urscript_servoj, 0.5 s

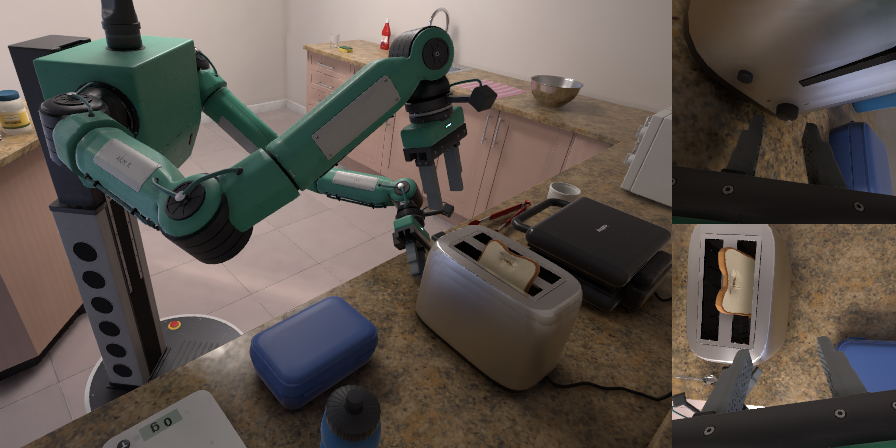R joints 86 39 -53 78 -120 110 61, 734 -353 334, 33 -13 -94, -55 -83 -8, 60. L joints 51 -12 -29 48 -112 60 -8, 747 -202 51, 16 -88 -45, -52 -46 72, 35. Torso joints 697. Camera 601 -971 648, -5 84 -53, 99 9 5
servoj([1.5092, 0.6763, -0.9283, 1.3614, -2.0862, 1.9210, 1.0664]) # right
rq_move(117) # right
servoj([0.8926, -0.2041, -0.4997, 0.8443, -1.9530, 1.0458, -0.1422]) # left
rq_move(173) # left
set_torso([0.697])

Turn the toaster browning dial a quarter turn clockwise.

servoj([0.9396, -0.2626, -0.5000, 0.6993, -1.9313, 0.9973, -0.2178]) # left
